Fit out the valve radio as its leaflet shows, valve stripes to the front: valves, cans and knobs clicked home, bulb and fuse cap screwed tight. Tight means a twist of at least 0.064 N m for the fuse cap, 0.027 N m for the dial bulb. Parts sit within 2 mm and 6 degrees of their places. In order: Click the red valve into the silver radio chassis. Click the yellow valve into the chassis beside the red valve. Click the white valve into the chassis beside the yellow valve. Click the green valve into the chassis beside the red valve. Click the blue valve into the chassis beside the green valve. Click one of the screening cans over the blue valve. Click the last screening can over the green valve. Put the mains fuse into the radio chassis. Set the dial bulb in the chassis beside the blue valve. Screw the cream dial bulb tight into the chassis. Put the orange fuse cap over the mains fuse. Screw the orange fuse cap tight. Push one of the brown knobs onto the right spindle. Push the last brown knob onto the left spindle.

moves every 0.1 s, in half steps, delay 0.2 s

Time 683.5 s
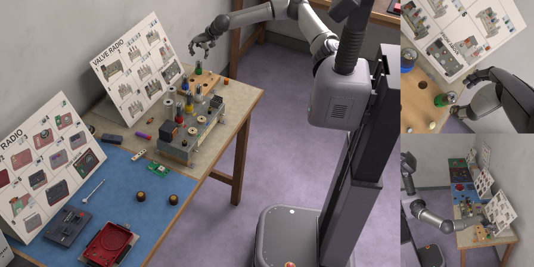C545 R502794658500600500412501547046t512510604i520568605m506568605r492534556e596731648

R498550500t501506500i500495500m500495500
R498572500i500495500
R498574500t500504500i500495500m500495500
R500564498t500504500i500496500m500496500
R502548496i500496500m500496500
R502530498t500503500i500496500m500496500
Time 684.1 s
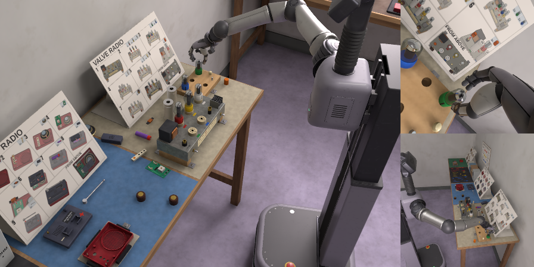C545 R501804659501600500412501547033t513516604i520562605m506562605r492534556e592733647

Rt500503500i500496500m500496500
Rt500503500i500496500m500496500
Rt500503500i500496500m500496500
Rt500499500i500496500m500501500
Rt500507499i500498499m500497499r500500499
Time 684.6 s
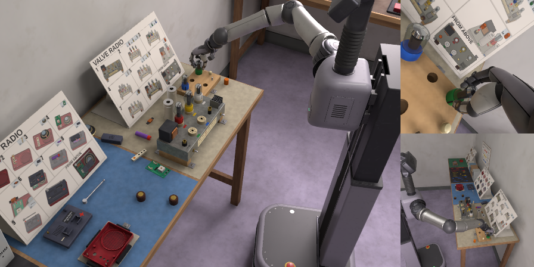C545 R502809659500600500412500547024t513520604i520556605m506556605r492534556e591734646

Rt501517496i499494498m499493497r500500497
R500494496
R500476498
R500450498t501515496i499492498m500491498r500500498
R500416496r500500498
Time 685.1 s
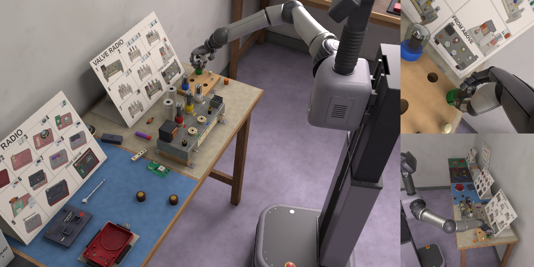C545 R502809659501600500412501547021t513522604i520555605m505556605r492534553e591734646

R501388492500498500500r500500498e531478508
R501372476500494500500t501516496m500492497r500500498
R500368454500492500500
R497382421500492500500t501517495i499492498m500491496r500501498
R497402393500492500500t501520493i498491497r500501498
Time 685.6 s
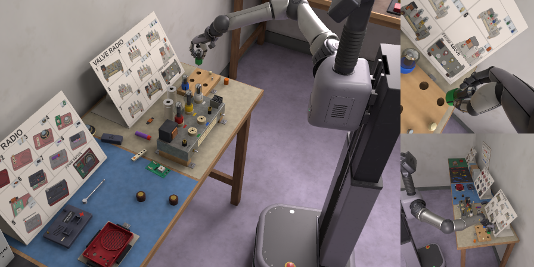C545 R501789656500600500411500545021t513522604i520554605m505555605r492534550e596730648

R495424373500492500500t502522492i498489496m500489495
R495440360500492500500t502523492r500501499e477470487
R493450354r500501499e466468482
R494452352500494498500e458466477
R494454352500492498500e453462472
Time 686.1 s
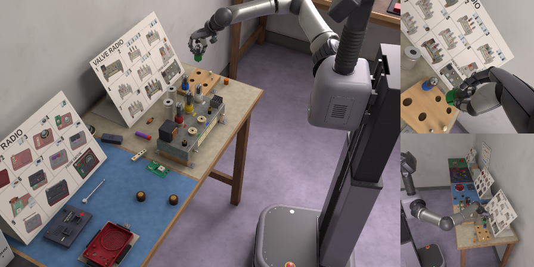C545 R501774633500600500408500540020t513522604i520554605m506555605r491535548e595723646

R494454350500492500500e448460466
R496454350500492500500
R496454350500492500500
R496454350500492500500
R494456350500492500500e437456438
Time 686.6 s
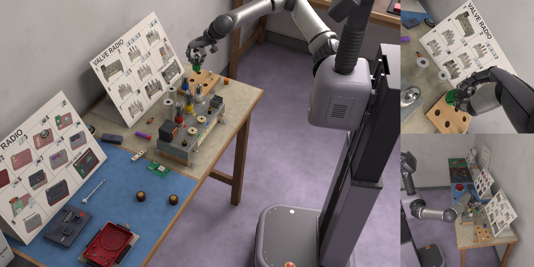C545 R499766608500600500407500536020t513522604i520554605m506555605r491536547e587717641

R494456350500492500500e436458432
R494456350498492500500e437460424
R496456350498492500500e440460416
R496456350500492500500e442462410
R496466350500492500500e443470405
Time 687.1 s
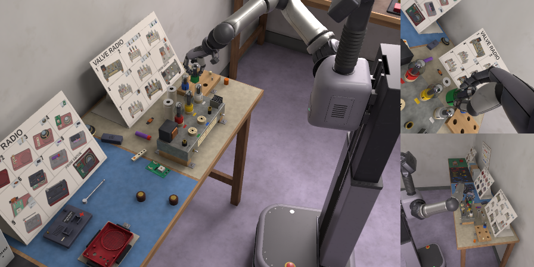C545 R498757577500600500405501531020t513522604i520554605m506555605r491536547e572707626

R496486352500492500500e445478403
R497532377500492500500e448500417
R497576407500492500500e453520440
R499612445e458538465
R501626472498494500500e466546484
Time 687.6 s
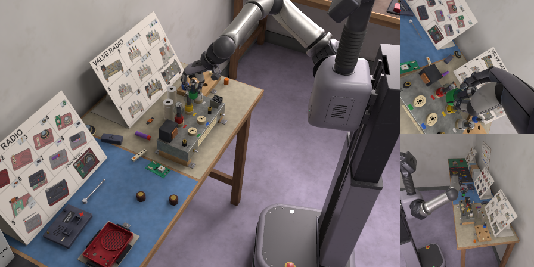C545 R497756553501600500404501527020t513522604i520554605m506555605r491536547e564703611

R501620488498494502500e472546495
R502604496500494502500e478542497
R502580498e482534496
R504558498e488526499
R502534498500498500500
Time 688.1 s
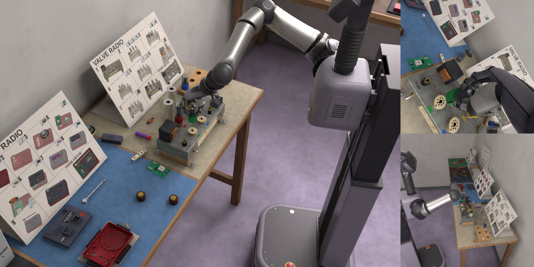C545 R497778548500600500403500523020t513522604i520554605m506555605r492536547e557711606

hold
hold
hold
hold
hold
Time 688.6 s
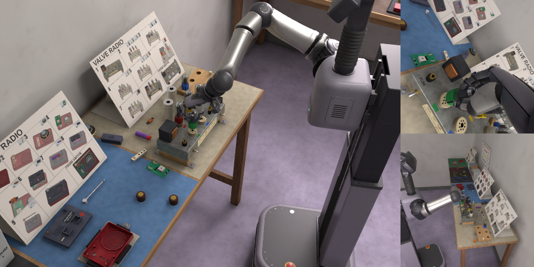C545 R497784549500600500402500522020t513522604i520554605m506555605r491536547e555714606

hold
hold
R502500500
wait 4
R502504500
R500510500500498500500
R500514500
R500516500
R500518500
R502518498
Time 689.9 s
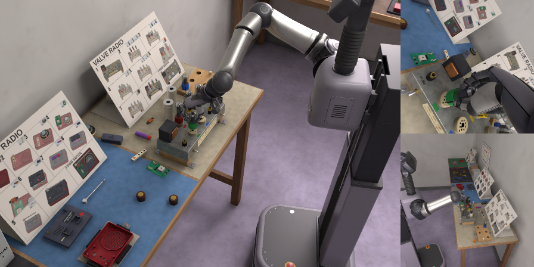C545 R497785549500600500402500521020t513522604i520554605m506555605r491536547e555715606

R502518498
R502518498
R502518498
R502518498
R502520500t503523492i499490497
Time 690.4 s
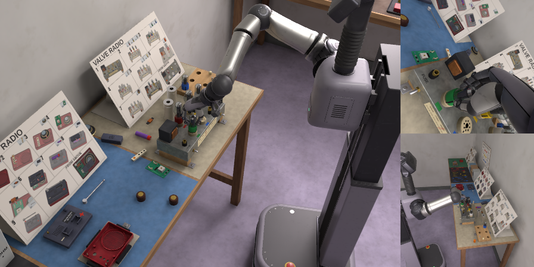C545 R497789549500600500402500521020t513522604i520554605m506555605r492536547e554716606

R502524500
R500526500
R500528500
R500530500
R500530500
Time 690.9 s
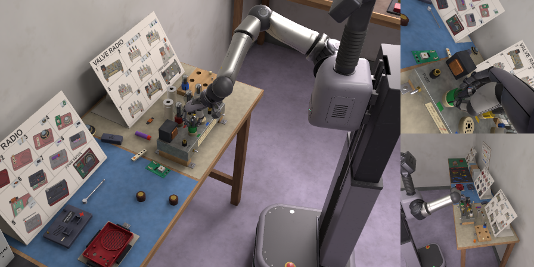C545 R497790549499600500402499521020t513522604i521554605m506555604r491536547e554717606

R502530500
R502532500
hold
hold
hold
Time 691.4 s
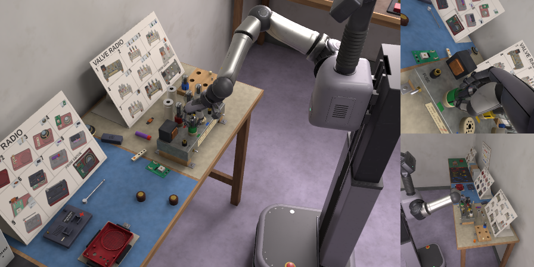C545 R497791549498600499402499521020t513522604i521554605m506555604r491536547e554717605

R498498500t501512497i499495499m499494499
R500496500t499500500i500499500m500499500
R500494500t500498500i500501500m500501500
R502492500t500498500i500503500m501503500
R504474498t500498500i500504500m500504500
R502448498t500493500i500509500m500509501r500499502
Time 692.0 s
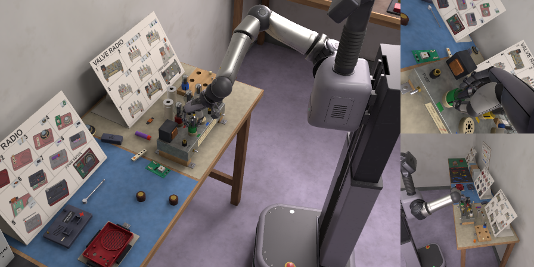C545 R497790549500600500402500521024t513519604i521555605m506556604r491536547e554716605

R502416500500506500500t500491500i500511500m500510501r500499504e517464506
R501392506500514500500i499509500r500499504e523454507
R498382532500524500500m500504500r500499505e530452516
R495390562500534500500r500499504e535456526
R492424598500538500500m499501500r500500503e537472543
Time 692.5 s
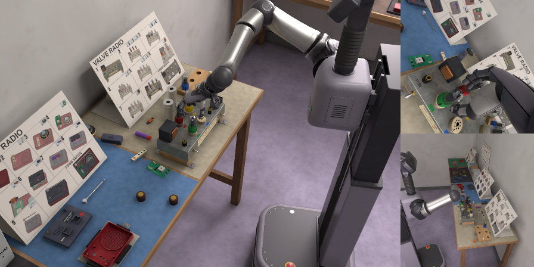C545 R497775550500600500404500526044t513511604i520568605m506568605r492534552e558710607

R489460624500540500500t499500500r500500502e536490555
R487492639500542498500e535504561
R486508647502542498500e533512560
R486516649502542500500e532518556
R486518649502542500500e530520552
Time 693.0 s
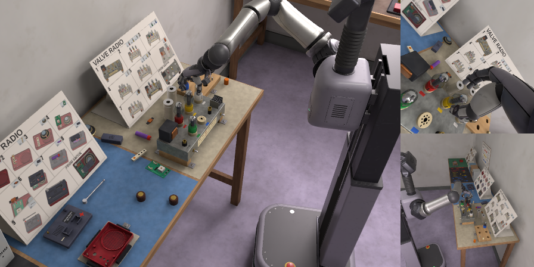C545 R494767573500600499414501551045t512510604i520568605m505569605r492534555e565707617

R486520649500542500500e528522548
R486520649500542500500e525522543
R486520649500542500500e520524537
R486520647502542500500e516526532
R487526645502542500500
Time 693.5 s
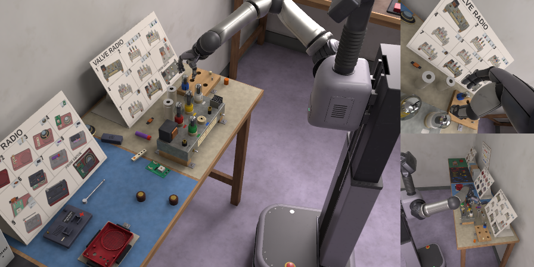C545 R491771602500600499431501572045t512510604i520568605m505569605r492534555e570711626

R487536641502540500500
R489556622502540500500
R492576598502536500500
R494588564502532500500
R498588536502524500500e477544493
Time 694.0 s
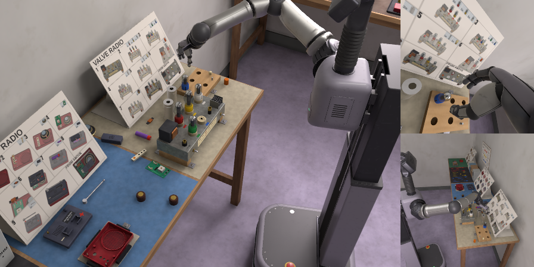C545 R488779627500600499453501588045t512510604i520568605m505569605r492534555e570717629

R500572514e480540496
R502554504500508500500e488532499
R502532500e492518499
hold
hold
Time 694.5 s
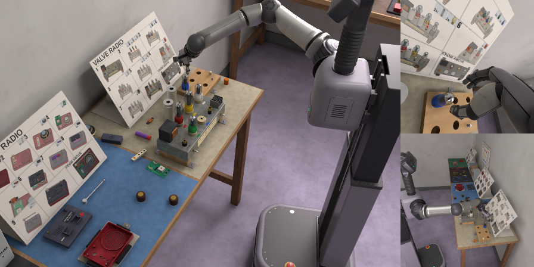C545 R488792632501600499463501593045t512510604i520568605m505569605r492534555e567724628

hold
hold
R500526498502500502500t500505500i500496500m500496500
R500552498t500506500i500495500
R500572498m500495500
R500576498t500504500i500496500m500496500
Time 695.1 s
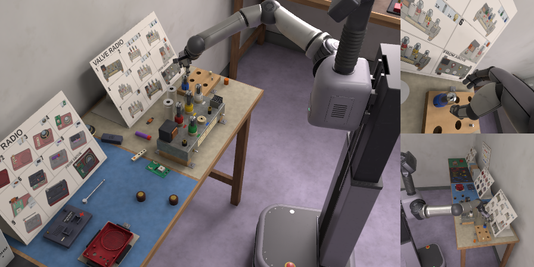C545 R488795632500600500463501593042t512512604i520566605m505567605r492534555e566725628

R502564496t500504500i500496500m500496500
R502550498i500496500m500496500
R502530498t500503500i500496500m500496500
Rt500504500i500496500m500496500
Ri500496500m500496500
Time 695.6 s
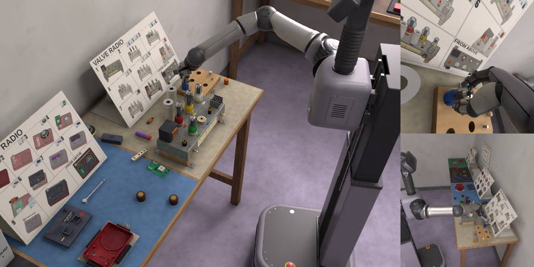C545 R488808632500600500463500593029t513518604i520560605m505560605r492534555e563730626

Rt500504500i500496500m500496500
Rt500499500i500501500m500501500
Rt501508498i499497499m500497499r500500499
Rt502518495i499493498m500493497r500500497
R502494498t502524492i499489497m500489496
R502474498t502521493i499489497
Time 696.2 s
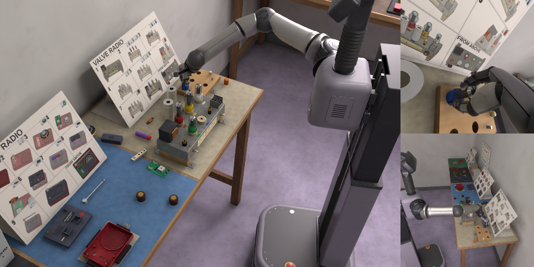C545 R488809632500600500463500593023t513522604i520557605m505557605r492534555e563731626

R500448498500498500500t502521493i498488497m500488496r500500498e515482512
R500412498500490500500r500500498
R500382496500480500500r500500498
R505360489500470500500t502522492r500500498
R509352475500464500500
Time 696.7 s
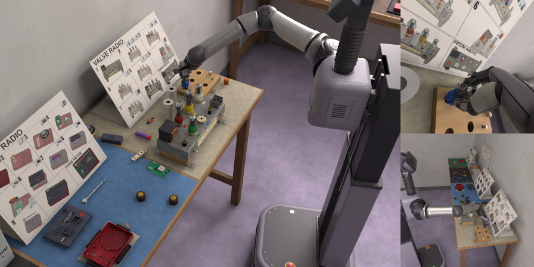C545 R487801632500600500461500592020t513523604i520555605m505556605r492534551e566726628

R514360447500462500500r500501498e548440520
R522378418500462500500e539448513
R530404389500462500500e528456503
R534426367500462500500r500501499e519460496
R538442355500460500500e508464487
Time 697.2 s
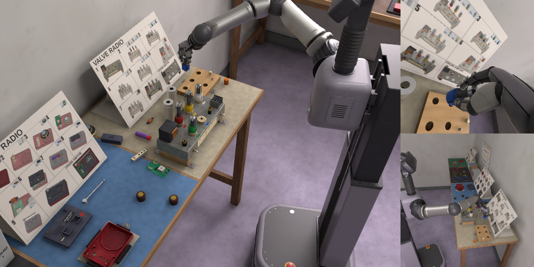C545 R489778626500600500443500582020t513523604i520556605m505556605r492535549e573716632

R538448351500460498500e500464480
R538452351500460498500e495466475
R540454352500462498500e490466469
R540454350500462500500e486466464
R540460350500462500500e481466457
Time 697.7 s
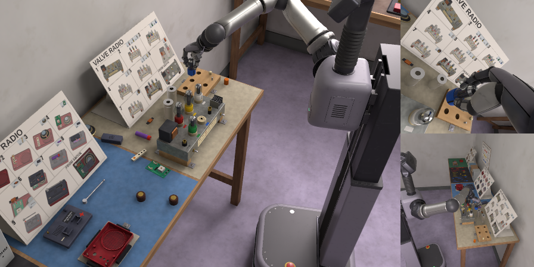C545 R496766600500600500423500564020t513523604i520556605m505556605r492536548e575709629

R538484353500462500500e475474455
R537516363500462500500e467488456
R527562396500462500500
R518596434498464500500
R510610467498468500500
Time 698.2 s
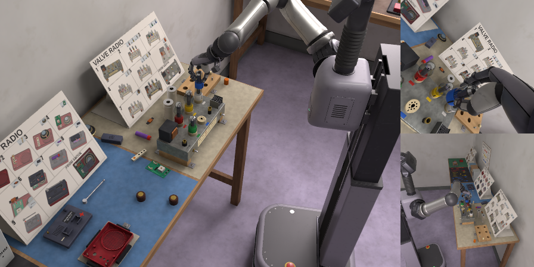C545 R503760573500600500410500543020t513523604i520556605m505556605r492536548e571703621

R506606487498472500500e479546510
R505584495e483540508
R502562496500488500500e485532504
R502536496
R502518498500498500500
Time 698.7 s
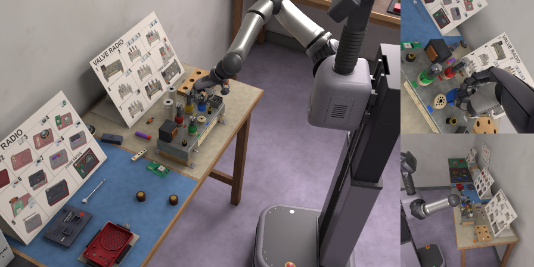C545 R505779564500600500403500524020t513523604i520556605m505556605r492536548e566710620

R502506498
hold
hold
hold
R500502498
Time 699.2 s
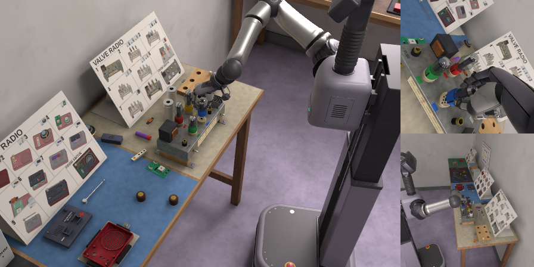C545 R506783564500600500402500522020t513523604i520556605m505556605r492536548e565712621

R498506498
R498512498
R498516498
R500518498
R500518498
R502518498
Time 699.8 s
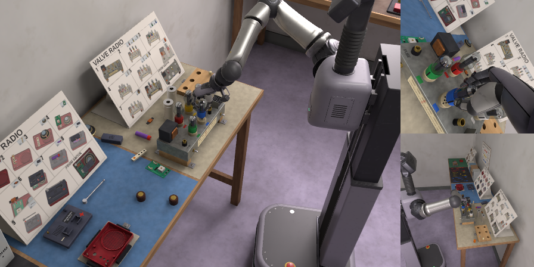C545 R505786564500600500402500522020t513523604i520556605m505556605r492536548e564713620

R502518498
R502518498
R502518498t501521493m499488495r500501499
R500518498
R500520498
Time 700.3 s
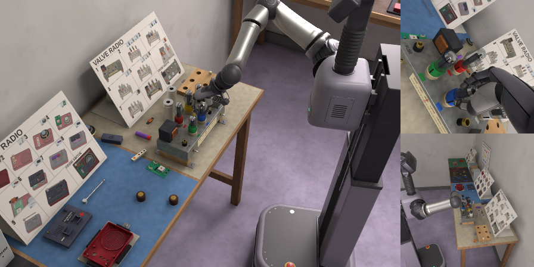C545 R505789564500600500402500522020t513523604i520555605m505556605r492536547e563714620

R500524498
R500526500
R500528500
R500528500t503522492m500490497
R500528500
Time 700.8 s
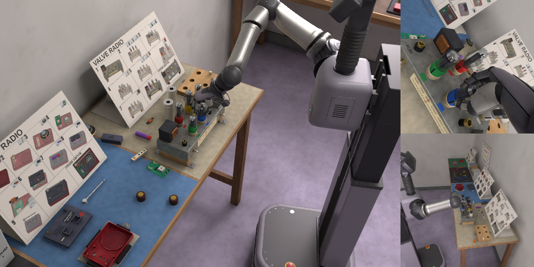C545 R505790564499600500402499522020t512523604i519555605m504556604r492537547e562715619

R500530500
hold
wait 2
R496500500t501512497i500495499m500495499
R500496500t500501500i500500501m500500501
R500496500t500498500i500501500m500501500
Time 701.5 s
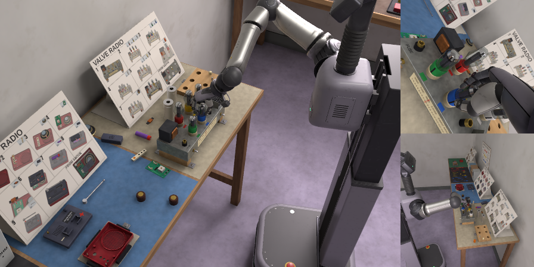C545 R505790564498600500402498522020t512523604i520555605m504556604r492537547e562715619

R500492500t500498500i499503500m500503500
R502474498t500497500i500504500m500504500
R502448498500502500500t500493500i500510500m500508500r500499502
R500416500500508500500t500484500i500517500m501516501r500499504
R497394506500514500500r500499504e526456501
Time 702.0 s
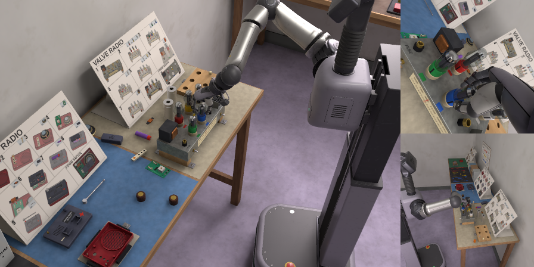C545 R505787564500600500402500522030t512517604i520560606m504561604r492536547e564713620

R483384524500524500500r500499505e528458503
R468392549500532500500r500499504e525468507
R450424581500540500500r500499504e519484510
R435460603500542500500i501501500e509502511
R427492618500542498500t501500501e499516510
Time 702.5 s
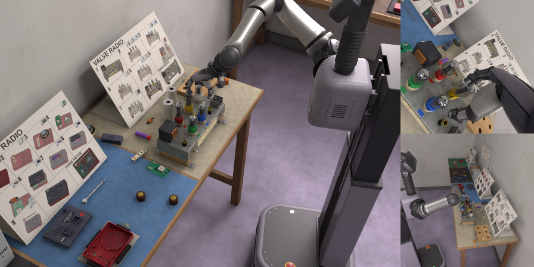C545 R501768570500600499407500537058t512503604i519574605m505574605r492534554e568706621

R423510622500542500500e489524507
R423518624502542500500e482528500
R423524624502542500500e476532495
R425538620502542500500e469540488
R430556610502542500500e462548481
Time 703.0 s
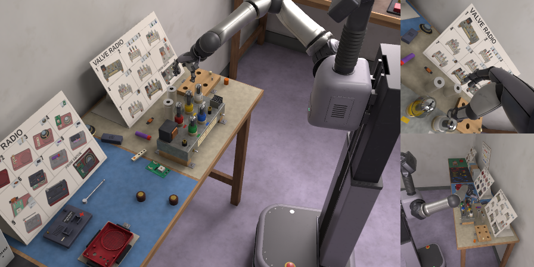C545 R486769593500600499421501561059t513503605i520575605m505574605r492534555e567710622

R445580588502542502500e456556477
R460598562502540502500e457560473
R478602534502534502500e461558473
R490594515502528502500
R498576504
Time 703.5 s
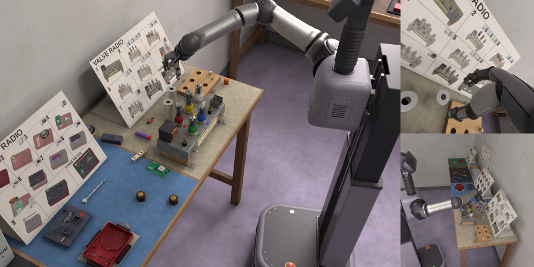C545 R476781609500600499438501579059t513503605i520575605m505574605r492534555e561718619

R502556498
R502534498500504500500
R502516496
hold
hold
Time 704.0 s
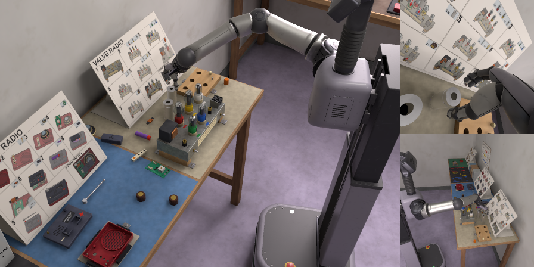C545 R475794611500600500447500584059t513503605i520575605m505574605r492534555e556725615

hold
R500516500t500502500i500496500m500496500
R498534500t500503500m500495500
R498546502i500496500m500495500
R500548500t500503500i500495500m500495500
R500540498t500503500m500495500
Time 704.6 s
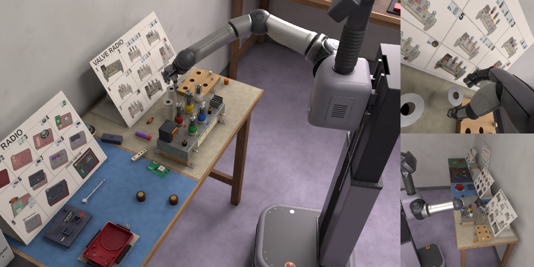C545 R475797611500600500447501585054t513505605i520572605m505572605r492534555e556726614

R502532496t500503500i500495500m500495500
Rt500503500i500495500m501495500
R502510498t500503500i500495500m501495500
Rt500504500i500494500m500495500
Rt500504500i500494500m500495500
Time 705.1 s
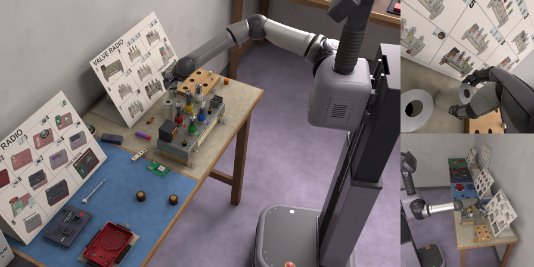C545 R475805611500600500447501585042t513509605i520565606m505563605r492534555e554730613

R502498498t500504500i500494500m500495500
Rt499500500i500494500m500500499
Rt500506499i499497499m500497499
R502494498t501519497i499493498m499492497r500500498
R502476498t503530492i498488496m499487495
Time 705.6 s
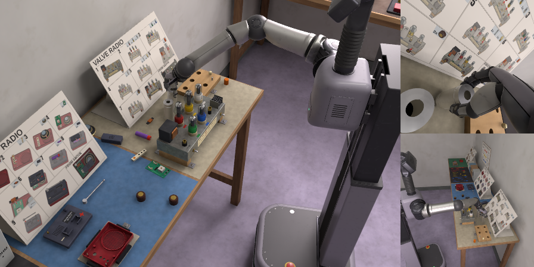C545 R475805611500600500447500585035t513511605i521557606m505560605r492534555e554731613

R500450498r500500498e509480509
R500418498500492500500t502529492i498485496m500485495r500500498e518462518
R500390498500482500500i498484495r500500498e529448528
R502368496500472500500r500500498e534438532
R505356495502468500500t502530491m500485494r500500498
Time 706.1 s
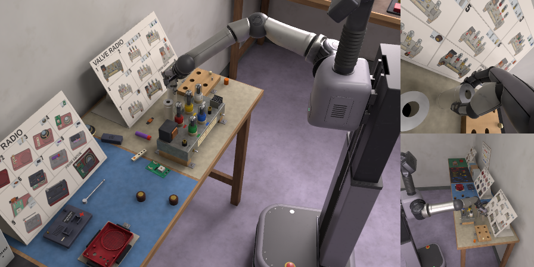C545 R475800611500600500446500584031t513514605i520558605m505559605r492534553e555728614

R512352483500466500500m500484494r500500498
R520358468500464500500t503531490i497484495r500500498
R537372444500464500500t503532490r500501498e546440524
R552390422500464500500r500501498e544446519
R564412401500464500500e542452515
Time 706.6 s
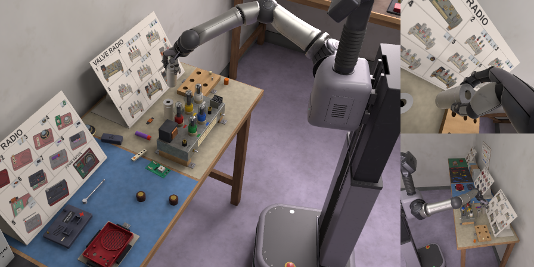C545 R476771609500600500429500570031t513514605i521557605m506558605r492534549e564713621

R572428388500464500500e537456510
R577440382500464500500m499483493r500501499e532460504
R579444381500464500500e526462499
R579448379500466500500e523464493
R579454379500466500500e516466488
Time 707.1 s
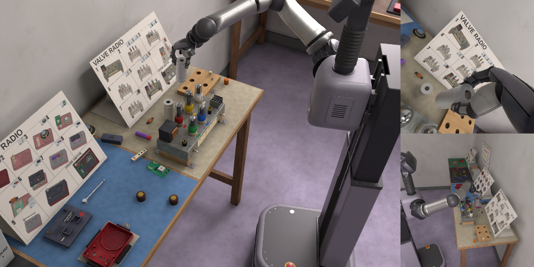C545 R488756590500600500414500551031t513514605i520557605m506558605r492536547e571704623

R574478384500466498500e508476487
R567506395500468498500
R550538423500472498500
R532558451500476500500
R517560476
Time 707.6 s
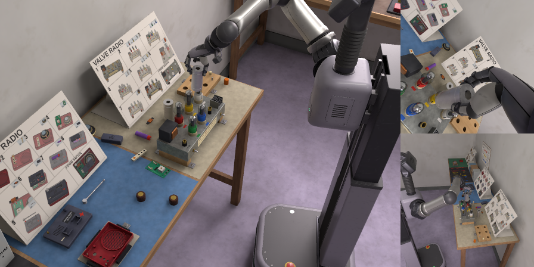C545 R502750570500600500406500533031t513514605i520557605m506558605r492536547e573700621

R507550489498490500500
R503532494t504532489
hold
hold
hold
